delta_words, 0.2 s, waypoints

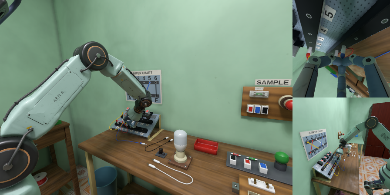R -131 332 841, -47 75 48, -45 27 -85, 0, tips 0 -5 133, 5 6 133, -6 5 132. Base. Camera 418, -1 19 98, 100 5 0

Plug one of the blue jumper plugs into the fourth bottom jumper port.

R right 2 down 12 away 4 tipnear 1 open 25t500521480i475483471m526483471 B500500500
